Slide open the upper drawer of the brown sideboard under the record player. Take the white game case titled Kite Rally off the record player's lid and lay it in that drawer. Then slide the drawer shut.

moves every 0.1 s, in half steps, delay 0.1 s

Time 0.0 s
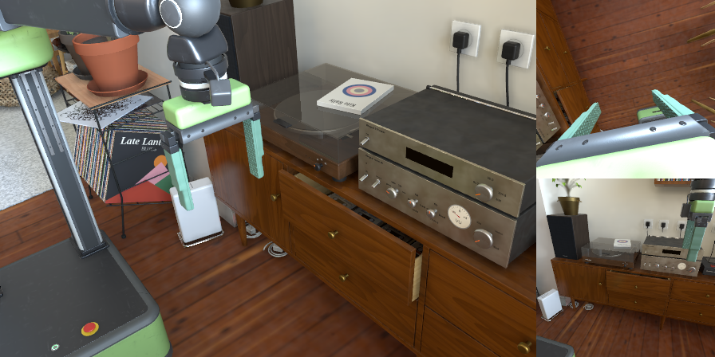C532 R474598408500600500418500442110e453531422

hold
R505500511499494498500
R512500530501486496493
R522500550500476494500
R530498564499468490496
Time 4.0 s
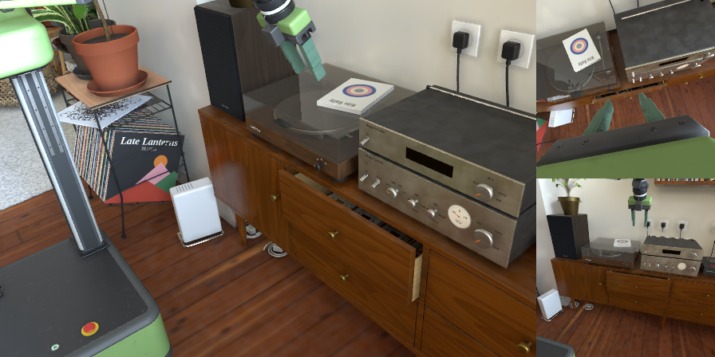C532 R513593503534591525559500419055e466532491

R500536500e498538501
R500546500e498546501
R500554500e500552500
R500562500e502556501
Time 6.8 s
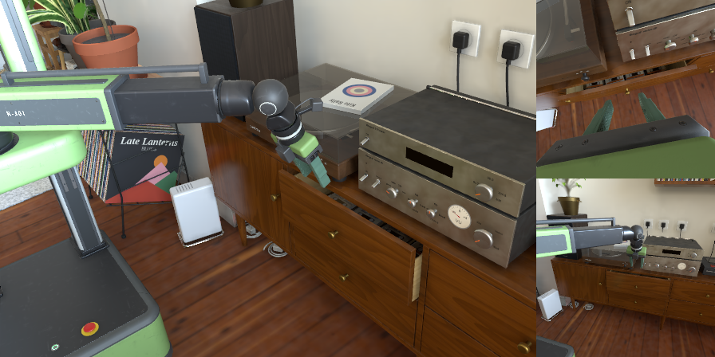C532 R513660503532592524559500419055e467599491

R500568500e500558500
R500566500e500558500
R500568500e500558500
R500568500e500558500
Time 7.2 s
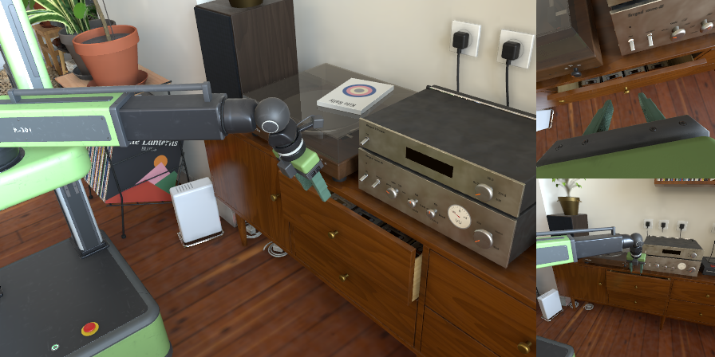C532 R513670503533591524559500419055e467609491

R500568500e500558500
R500564500e498558501
R500558500e495558497
R500550500e493554496
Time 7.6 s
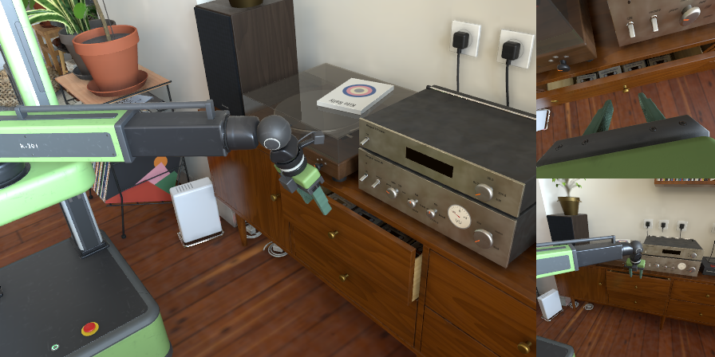C532 R513680503533591524559500419055e467619491

R500540500e493544496
R500528500e496530499
R500516500e498518499
hold
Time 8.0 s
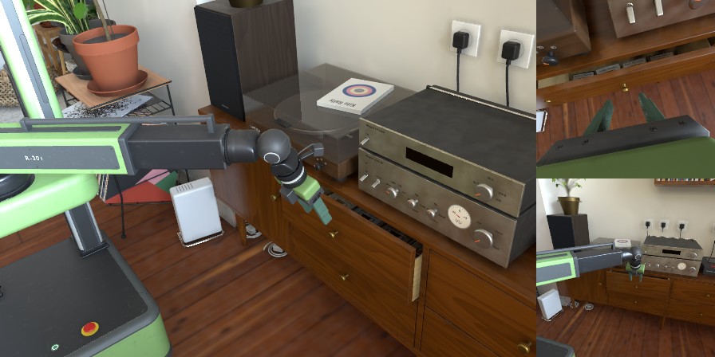C532 R513686503534591525559500419055e466625491

hold
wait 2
R500506500e498508501
R500520500e498520501
R500538500e500536500
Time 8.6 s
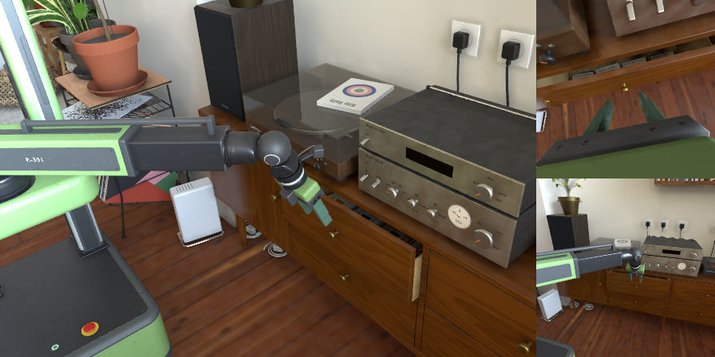C532 R513687503534591525559500419055e466626491

R500556500e502550501
R500570500e505556505
R500570500e505558503
R500570500e503558503
